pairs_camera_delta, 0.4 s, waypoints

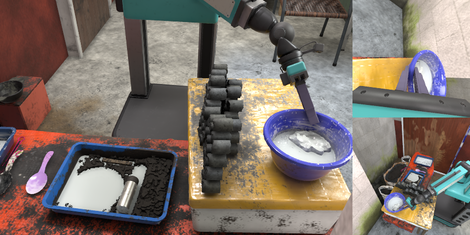R 398 7 966, 31 95 -8, -30 1 -96, 17. Camera 864, 0 -78 -63

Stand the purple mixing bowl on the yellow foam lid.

position x=-1 y=+0 z=-2 rotation rx=+0.7 ry=+0.1 rz=-0.2 grip=+40
